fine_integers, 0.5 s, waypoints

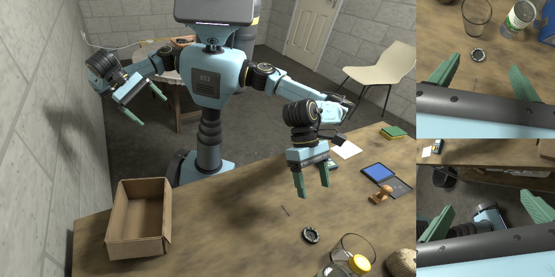R 431 -67 234, -8 73 -68, 89 -26 -38, 110. L 502 483 177, 44 44 -78, 75 -66 5, 82. Camera 935 324 648, -71 -25 -66, -37 93 4
43078,-6736,23394,-19919,-12739,-4603,11000,50185,48314,17681,-25131,-11517,-9116,8200

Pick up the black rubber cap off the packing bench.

43089,-6732,23373,-19910,-12739,-4595,11000,54512,53329,4684,-21324,-17475,-5745,7700
